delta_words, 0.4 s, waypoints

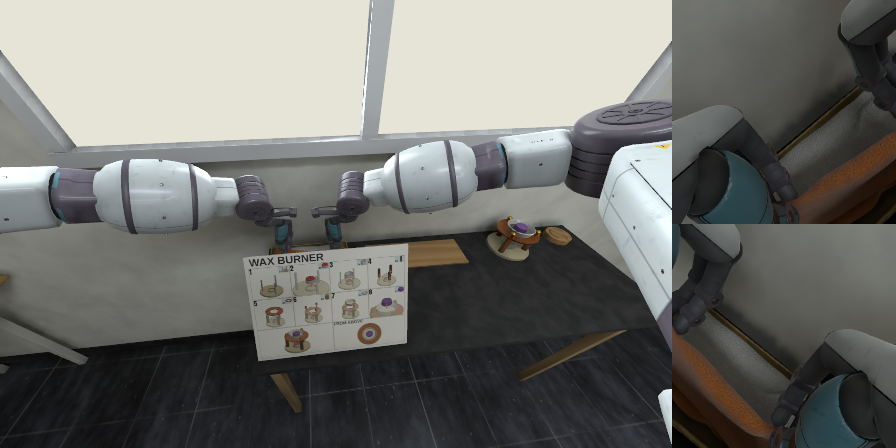R -1 556 504, 3 97 -26, -26 26 93, 0, tips 22 51 151, 29 72 154, 6 69 152. L -169 556 495, 2 97 -25, -6 -25 -97, 0, tips 23 -50 152, 29 -71 154, 6 -68 153. Base. Head -5 42. Camera 695, 0 67 74, 100 0 0

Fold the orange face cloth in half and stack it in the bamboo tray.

R left 1 down 14 away 18 tipaway 0t501518493i500484494m500497499 L left 1 down 16 away 6 tipaway 0t501480492i500515495m500504498 B500500500
